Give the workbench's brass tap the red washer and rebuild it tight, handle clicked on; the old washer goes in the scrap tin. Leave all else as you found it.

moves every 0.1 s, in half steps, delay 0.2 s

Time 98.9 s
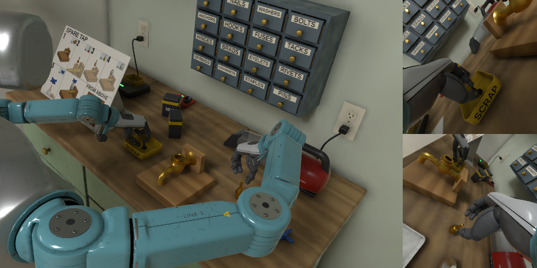C533 R546655440500600500453500588033t515523624i524571626m507571625e536610354 L466669490526594523414533461006t516468624i515438626m506456572e360642471

R492478458505502493500 L500454500
R487478428512504488500e523486390 L502430490500500498500t500496500i501506500m500501501
R483494407515504486500 L505422474
R480516401515504485500 L509428455499502496500i501507500
R480530403517506485500 L515440432498504491500t500496500i501507499e523490508
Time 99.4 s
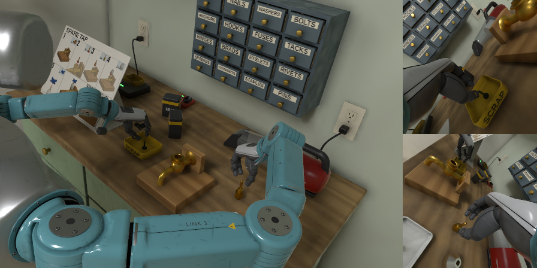C533 R545652430507600506455498589033t515523624i524571626m507571625e539608334 L466658489527594523415534461003t516467624i516440626m506456574e362638473

R479534405517504487500 L518450416498506489500i501506499
R479536405517504487500 L519456408498506489500t499496500
R483528428512502488500 L520476406498506489500t499496500i500502500
R491512464 L520504404498506489500t500496500
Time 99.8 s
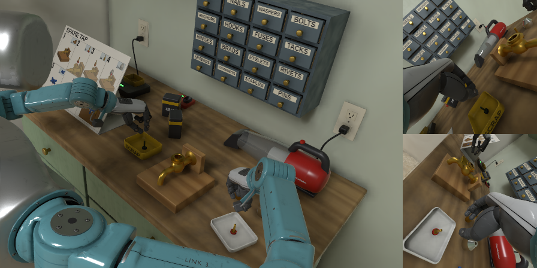C533 R541657410519597518458492590033t515523624i524571626m507571625e535609307 L470646473533592521416539463000t516462624i517448625m506457574e368637474

R497502493500500500500 L521532408498506489500i500501500
L520550414500506490500t501495498i501505498m500500499
L514546436500504492500t500493497i501508497m500500497
R500500500 L506524469i501508497
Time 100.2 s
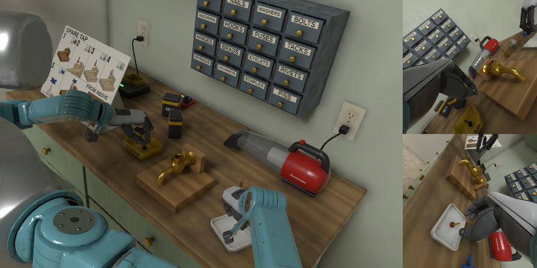C533 R539660403523595521458490590033t515523624i524571626m507571625e533609301 L475649451542589518418546466000t515460625i517448626m506457574e376647468

L501506492t500493498m500500497
Lt501493498m500500497
Li501507498m500500497
Lm500500497
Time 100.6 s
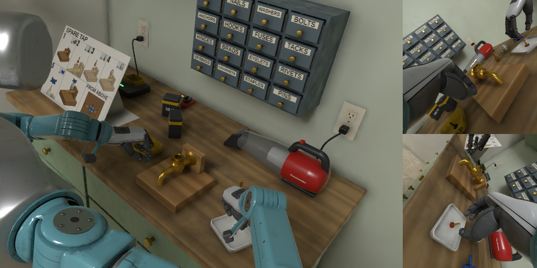C533 R539660403523595521458490590033t515523624i524571626m507571625e533609301 L476652447544588517418547467000t515460624i517449625m506457571e376650466

Lm500500497
R498498500 Lm500500497
hold
R500498498 Lm500499498
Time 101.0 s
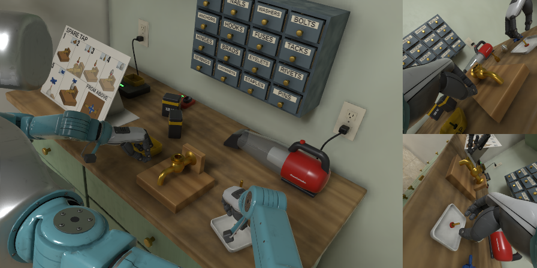C533 R539660403522595521458490590033t515523624i524571626m507571625e533609301 L476652447544588517418547467000t515460624i517449625m506456566e376650466

hold
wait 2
Rt500496501i500505501m499496498
Rt499486502i497517502m498483487
Rt500474501i496528500m499473467
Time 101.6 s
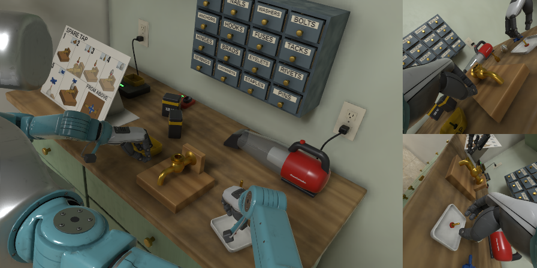C533 R539660402522595521458490590035t515521625i524573626m506569624e533609301 L476652447544588517418547467000t515460624i517449625m506455565e376650466

Rt500470498i495529497m500477458
Rt501477497i494519496m501489467
Ri495509497m501499483
Rm501499493
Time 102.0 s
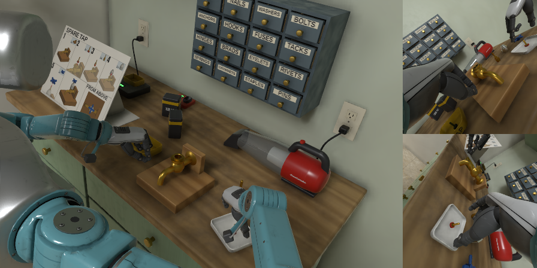C533 R539660402522595521458490590068t515490624i518604624m506543581e533609301 L476652447544588517418547467000t515460624i517449625m506455565e376650466

Rm500500495
Rm500500496
hold
hold
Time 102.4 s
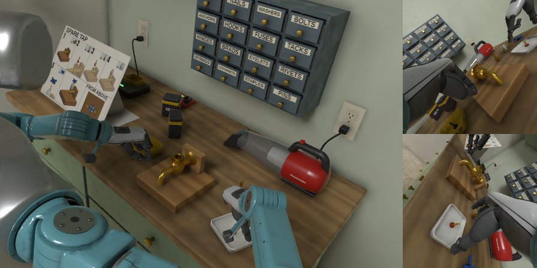C533 R539660402522595521458490590071t516488623i515605623m506543575e533609301 L476652447544588517418547467000t515460624i517449625m506455565e376650466

R501504504495500507500t500507502i500494502 L500528500500502500500
R502508509487500514500t500512502i500486502 L500556500e474516489
R504512511485500515500t500516501i500482501 L500566502
R504512511485500515500t500512500i500487500 L500556500
R504512509485500517500t500509500i500489500 L500542500
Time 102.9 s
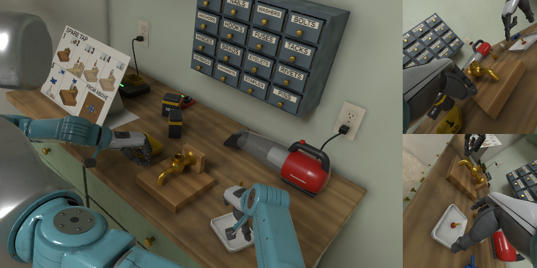C533 R539661403516597516459492591059t516496625i515596626m506543574e535609306 L476660447544588517418547468000t515460624i517450625m506455565e372653464

R504512509485500517500t499510500i499488500 L500528500
R504522511485500515500t500514500i500487500 L500524502
R504532509488500512500t500511500i500488500 L502522502
R505528507493500507500t500509500i500488500e505502519 L504520503499500504500
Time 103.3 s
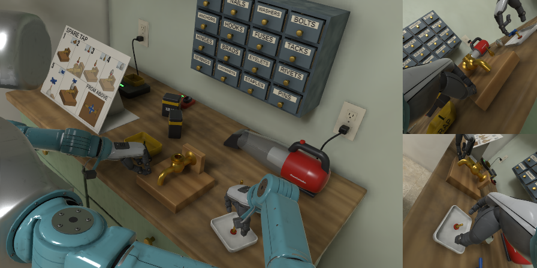C533 R539664405503600503459498591034t515511625i515578625m506543574e537611313 L475665447545588517419548468000t514456623i516447626m506455565e370655462

R504518503t500509500i500488500
Rt500509500i500495500
Rt500511500i500494500
Rt500501499
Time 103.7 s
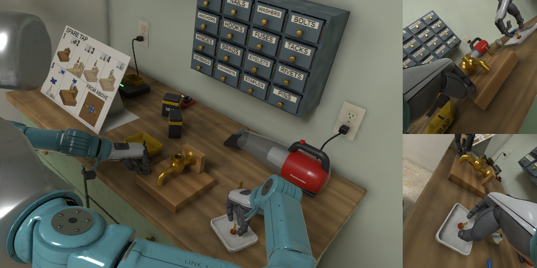C533 R539669405500600500459500591016t515523625i515565626m506543574e538612316 L475665447545588517418548468000t514456623i516447626m506455565e370655462

Rt500504498i501491498m500500498
Rt500504500i501496500m500501500
Rt500503500i501495500
Rt500502501i500498501m500500501
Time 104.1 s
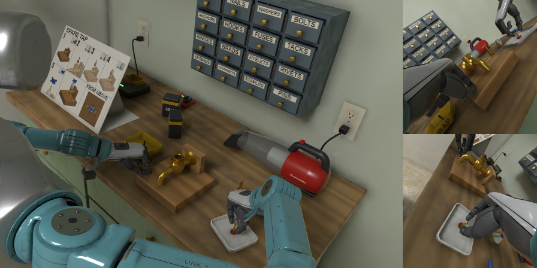C533 R540669405500600500459500591007t515529624i516558625m506543573e538612316 L475665447545588517418548468000t514456623i516447626m506455565e370655462

Rt500504500i500496500
Ri500495500
Rt500505500i501495500
Rt500505500i501495500
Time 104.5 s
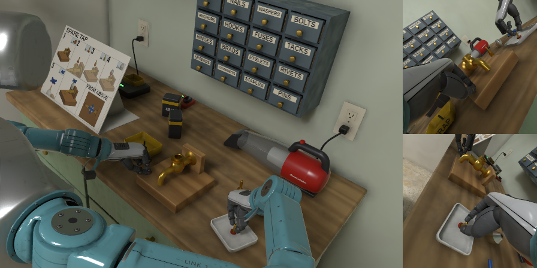C533 R540668405500600500459500591002t515533624i516555626m506543574e538611316 L475665447545588517418548468000t514456623i516447626m506455565e370655462

Rt500505500
Rt500501500
Rt500504498i500494498m500500498
Rt500506498m500500497
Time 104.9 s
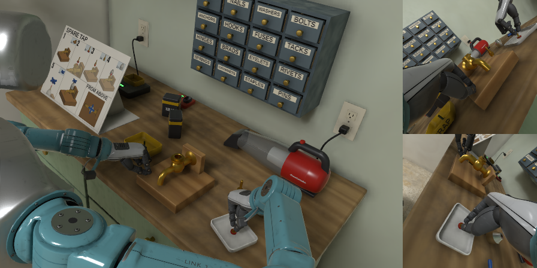C533 R539668405500600500459500591000t515535625i517552626m506543574e538611316 L475665447545588517418548468000t514456623i516447626m506455565e370655462

Rt501509498i501494498m500500497
Rm500500497
Rt501507498i500497499m500500497
Rm500500497
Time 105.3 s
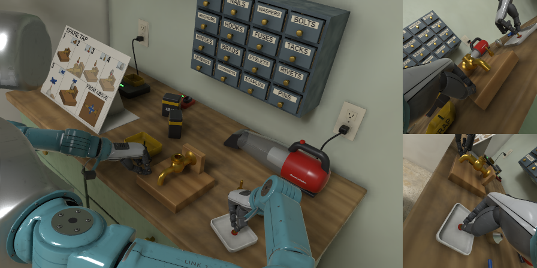C533 R540668405500600500459500591000t515536625i517549625m506543571e538611316 L475665447545588517418548468000t514456623i516447626m506455565e370655462

hold
Rt502506499
hold
R504504503
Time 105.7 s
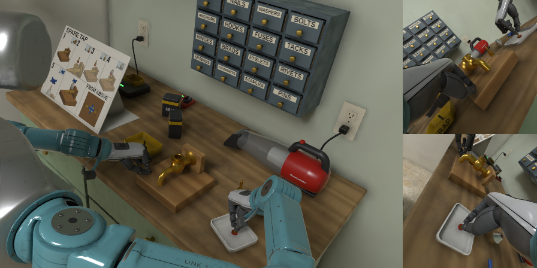C533 R540668405500600500459500591000t515536624i517550625m506543568e538611316 L475665447545588517418548468000t514456623i516447626m506455565e370655462

hold
hold
hold
R504492503
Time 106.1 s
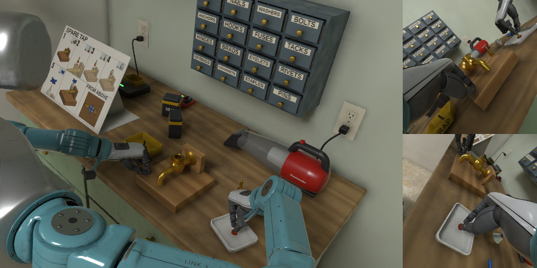C533 R540669406500600500459500591000t515536625i517550625m506543568e538612316 L475665447545588517418548468000t514456623i516447626m506455565e370655462

R502478502
R502460502
R502454502
R502468502
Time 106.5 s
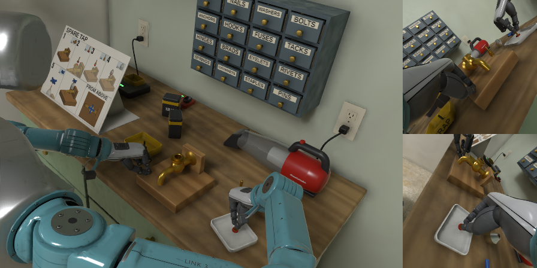C533 R540663406500600500459500591000t515536625i517550625m506543568e538610316 L475665447545588517418548468000t514456623i516447626m506455565e370655462

R502490500
hold
hold
R476482528
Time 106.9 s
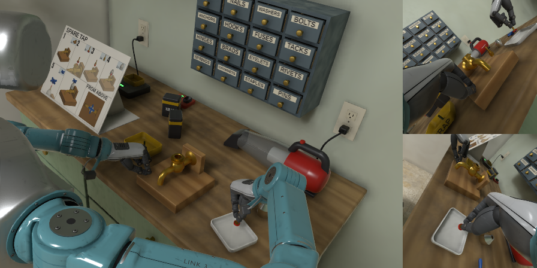C533 R540660406500600500459500591000t515536625i517550625m506543568e538609315 L475665447545588517418548468000t514456623i516447626m506455565e370655462

R449462555
R436452569 L501520504
R436454567e507478562
R439454564
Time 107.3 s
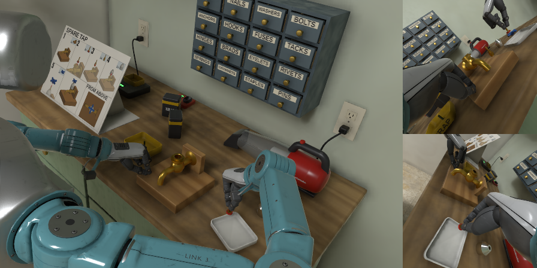C533 R531653415500600500459500591000t515536625i517550625m506543568e539608323 L475665447545588517418548468000t514455623i516447626m506455565e370655462

R439454566
R437454565500502500500
R437456565
R436464567
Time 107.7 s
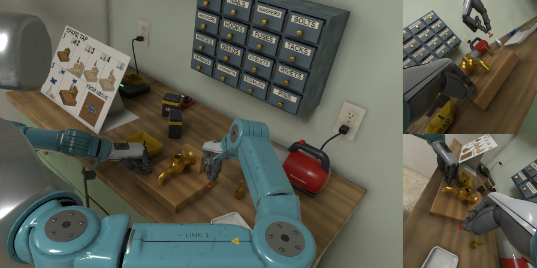C533 R516642430500600500460500592000t515536625i517550625m506543568e539603337 L475665447545588517418548468000t514455623i516447626m506455565e370655462

R434476571e481474580
R431494573
R436506569
R459512543t500504499i500499500m500500501
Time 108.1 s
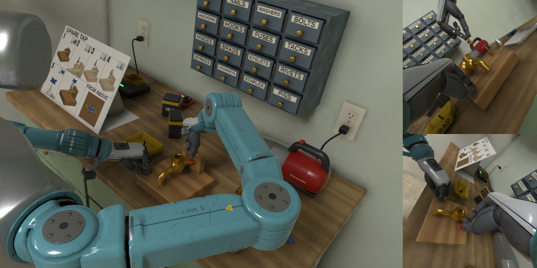C533 R503637443500600500460500592000t516538624i517548625m506543568e535598354 L475665447545588517418548468000t514455623i516447626m506455565e370655462

Rt500505499i501498500
Rt500506499i501496499
Rt500506498i501495498m500501499
Rm500501498
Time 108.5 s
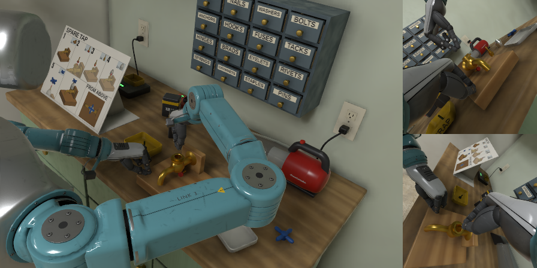C533 R498638448500600500460500592000t515538625i517549625m506543569e533598360 L475665447545588517418548468000t514455623i516446626m506455565e370655462

Rt501507498i501494498
Rt501507498i501494498m500500498
Rm500500498
Rm500500498
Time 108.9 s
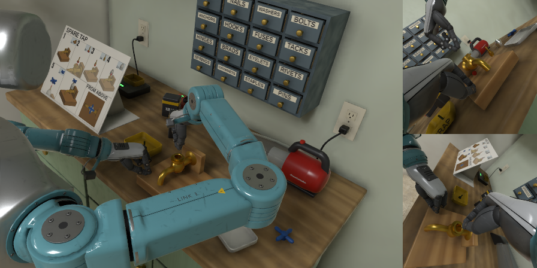C533 R498638448500600500460500592000t515539624i518549625m506544567e533599360 L475665447545588517418548468000t514455623i516446626m506455565e370655462

Rt501504499i500497499m500499500
Ri500498499m500499503
Rm500499504
Rm500500504
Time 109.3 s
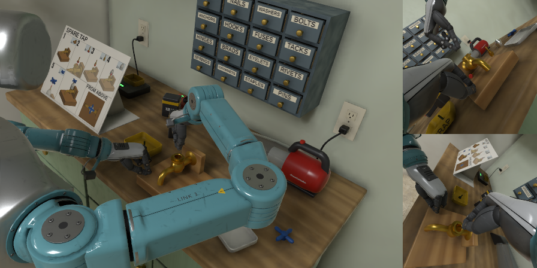C533 R498638448500600500460500592000t515538625i517549625m506543567e533599360 L475665447545588517418548468000t514455623i516446626m506455565e370655462

Rt500504499i500499500
Rm500500502
Rm500500502
Rt501507498i501496499m500500501
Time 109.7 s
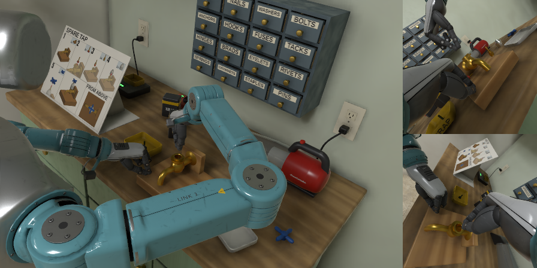C533 R498638448500600500460500592000t515538625i517550625m506543570e533599360 L475665447545588517418548468000t514455623i516446626m506455565e370655462

Rt501508498i501494498m500500498
Rm500500497
Rm500500497
Rt501506498i500495498m500500497
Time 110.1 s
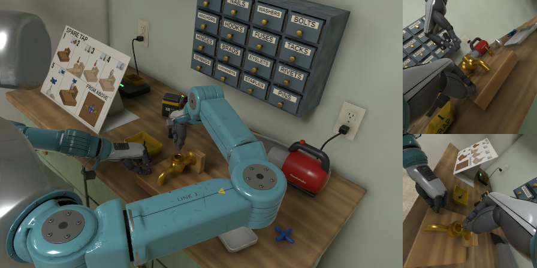C533 R498638448500600500460500592000t515539625i517550625m506543569e533599360 L475665447545588517418548468000t514455623i516446626m506455565e370655462

Rt501505498m500501498
Rt501503499i500498500m500501500
Rm500500503
Rt501505499m500499504
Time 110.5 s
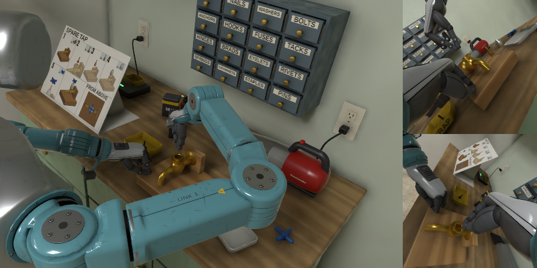C533 R498638448500600500460500592000t515538625i517548625m506544567e533599360 L475665447545588517418548468000t514455623i516446626m506455565e370655462

R504500503t501509498i501494498m500500501
R530494489505500497500m500500497 L503500505
R564484471512498492500m500500497 L505476505497498504500
R586486463514498488500t501502498i500498499m500499499 L514458513489490502500t501501500i501505498m500500501
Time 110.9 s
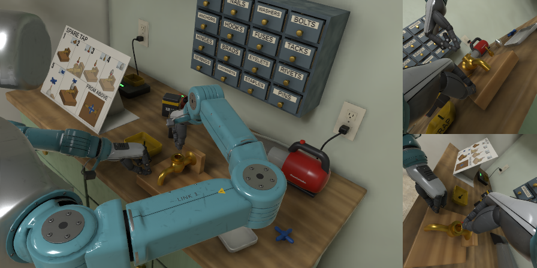C533 R500638447501600501460499592000t515540625i517551625m506544569e534599358 L475665447544588517418547468000t515456623i516447626m506455565e370654462

R590494466515498486500t501490500i499511501m500500504e518504434 L524450525478478500500t501508500i500493500m500501505
R592504475515498486500t501481500i499521500m500500506 L535462539465466502500t501515500i499484500m500502508e563488502
R594512479514498488500t500480500i498522500m500500506 L546476547457460504500t500515500i498480500m500501508e570488495
R593514481514498488500t500486500m500500502 L550480550454456506500i499486500e577486490
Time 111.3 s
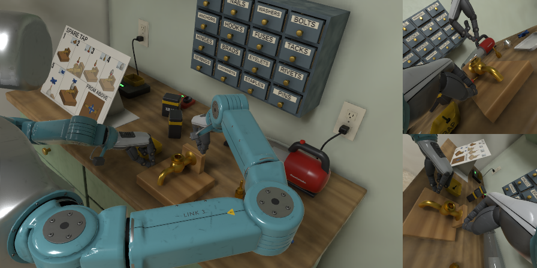C533 R519636441510599513458493591003t515533625i516559626m506543571e538600344 L480657452541591509423540449000t515465624i517444626m506457569e380652464

R594516479514498488500m500500502 L548482550456456508500i499494500
R595514481515498486500i500502500 L547482552457456510500
R591514481515500486500 L548484550459456513500e576450498
R561510487510500492500 L533488533472470509500e548452507
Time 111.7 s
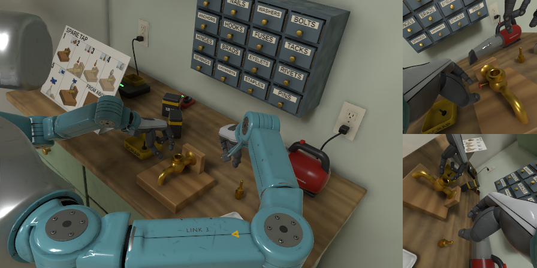C533 R539639437518595523456487589024t515519624i515574626m506543574e539605335 L490653462536593490443513419017t515475624i515431626m506457574e397648461

R525504495 L512494514489486504500
R502500500500500498500
hold
L500500500
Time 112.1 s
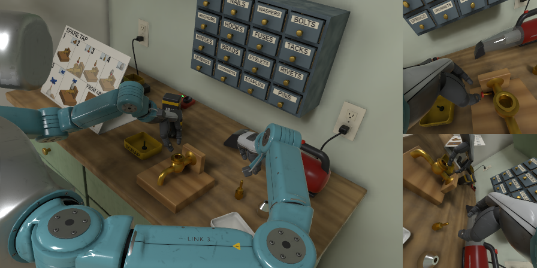C533 R547640436522594528455485588025t515519624i515574626m506543575e539606332 L494651466533593483455500411017t515476624i515431626m507457574e403642462

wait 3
R498500500
L498500500
R498500500
hold
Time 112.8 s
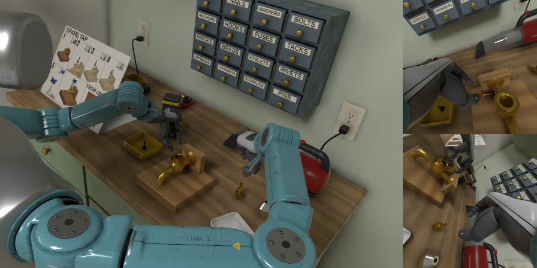C533 R547640435522594528455485588025t515519624i515574626m506543575e539606332 L494651466534593483455500411017t515476624i515431626m507457574e403642462

hold
L504518501500504500500i500501500
L508534500500508500500t501496500i501505499
L510542500500510500500t500498501i500502500
L510542500500510500500t500498500i500503499
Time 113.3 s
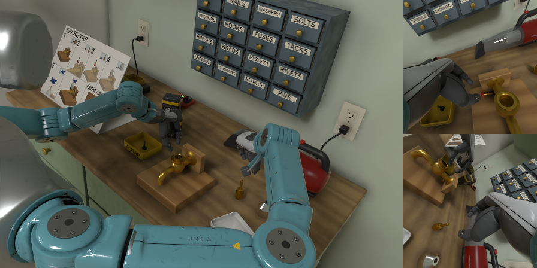C533 R547640435522594528455485588025t515519624i515574626m506543575e539606332 L495655466533593482453500412016t515475624i515432626m507457574e402643461

L513542496t500495499i500506499m500500498
L513540494t500499500i499500500m500500501
L509528494
L505518495i500497501
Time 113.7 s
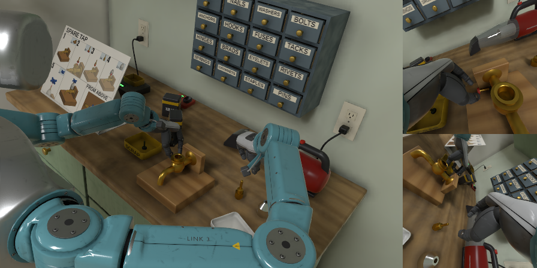C533 R547640435522594528455485588025t515519624i515574626m506543575e539606332 L497663465532593481449500414010t515472624i516436625m507457573e401647459

Lt500501500
hold
Lt500498500i500503500
Lt500496500i500506500
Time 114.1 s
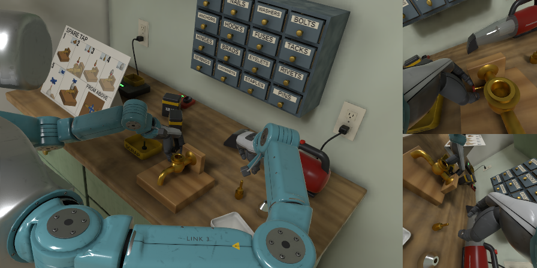C533 R547640435522594528455485588025t515519624i515574626m506543575e539606332 L498665465532593481449500414012t515472624i515434626m507457575e401648459

hold
Lt500496500i500506500
Lt500496500i501507499
Li501507499
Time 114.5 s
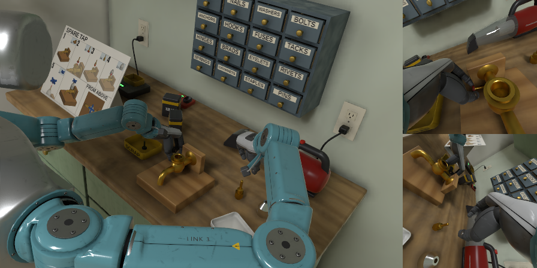C533 R547640435522594528455485588025t515519624i515574626m506543575e539606332 L498665465533593481449500414006t515469624i515438626m507457575e401648459

Lt500499500i501504499
Lt500496499i501507498m500500498
L498502502t500494498i501509497m500500497
L493496505t500493498
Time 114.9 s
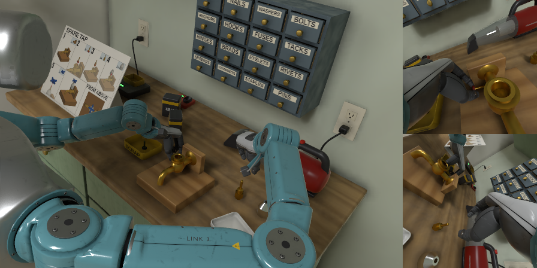C533 R547640435522594528455485588025t515519624i515574626m506543575e539606332 L498665465532593481449500414005t516468624i516440626m507457574e401648459

L486490508m500500497
L480484510t500495499i501506499m500500497
L475482514t500496499i501505499m500500497
L471482515t500495499m500500497
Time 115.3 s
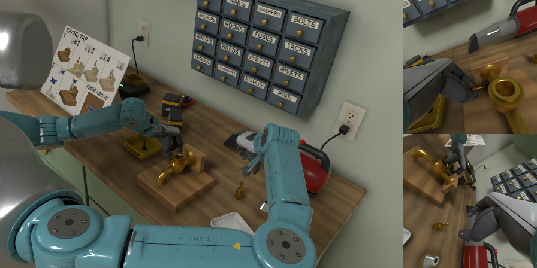C533 R547640435522594528455485588025t515519624i515574626m506543575e539606332 L495663466532593481449500414004t516468624i516441626m507457571e399647460

L468476510
L462470505e474490520
L461462501
L464464497
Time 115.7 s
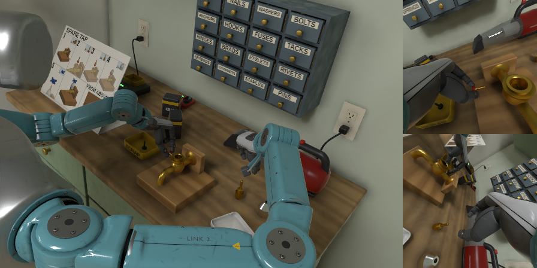C533 R547640435522594528455485588025t515519624i515574626m506543575e539606332 L489658468533593481449500414005t516469625i516441626m507457568e394646463

L478476498
L492492499
hold
hold
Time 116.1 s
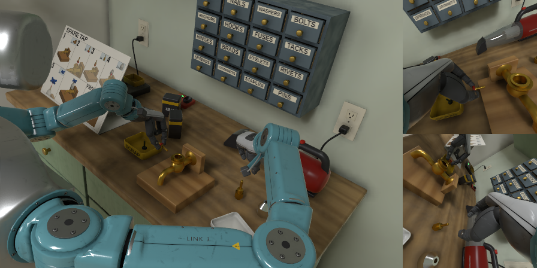C533 R547640435522594528455485588025t515519624i515574626m506543575e539606332 L483653468532593481449500414005t516468625i516441626m507457568e392645465

L464508505498510500500
L427514509498520498500
L407520509497522495500
L409520507496522497500
L417526507496522497500t500494498
